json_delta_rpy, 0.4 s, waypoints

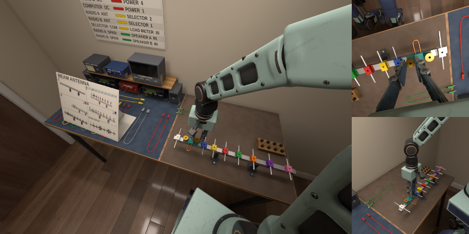R 286 257 143, 1 0 -100, -27 96 0, 23. Head 33 52. Camera -17 176 675, 52 34 -78, 55 -84 0

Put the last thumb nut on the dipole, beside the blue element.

{"arm": {"position": {"x": 2.4, "y": 1.1, "z": -8.1}, "rotation": {"roll": 0.1, "pitch": -0.1, "yaw": 0.0}, "grip": 0.10}, "head": {"pan": -0.2, "tilt": 0.0}}
